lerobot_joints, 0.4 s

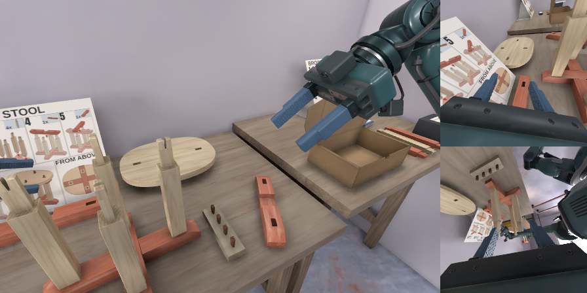R joints 69 56 -27 108 -55 97 -30, 376 -189 325, -2 75 -66, -100 -4 -1, 66. L joints 64 68 -62 81 -43 52 -90, 577 320 165, 51 -76 -41, -85 -38 -36, 66. Torso joints 256. Base. Camera 117 -19 468, 84 -19 -51, -22 -98 0
{"right_j1.pos": 69.0, "right_j2.pos": 55.7, "right_j3.pos": -26.7, "right_j4.pos": 108.2, "right_j5.pos": -55.4, "right_j6.pos": 96.7, "right_j7.pos": -29.9, "right_grip.pos": 60, "left_j1.pos": 64.3, "left_j2.pos": 68.3, "left_j3.pos": -62.3, "left_j4.pos": 80.8, "left_j5.pos": -42.9, "left_j6.pos": 51.6, "left_j7.pos": -89.7, "left_grip.pos": 60, "t1.pos": 256.3, "forward.pos": 0.0, "left.pos": 0.0, "turn_left.pos": 0.0}

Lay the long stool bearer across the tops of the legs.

{"right_j1.pos": 69.0, "right_j2.pos": 55.7, "right_j3.pos": -26.7, "right_j4.pos": 108.2, "right_j5.pos": -55.4, "right_j6.pos": 96.7, "right_j7.pos": -30.0, "right_grip.pos": 60, "left_j1.pos": 76.5, "left_j2.pos": 56.3, "left_j3.pos": -74.6, "left_j4.pos": 66.6, "left_j5.pos": -65.2, "left_j6.pos": 72.6, "left_j7.pos": -72.8, "left_grip.pos": 60, "t1.pos": 256.3, "forward.pos": -0.2, "left.pos": -0.3, "turn_left.pos": 0.0}
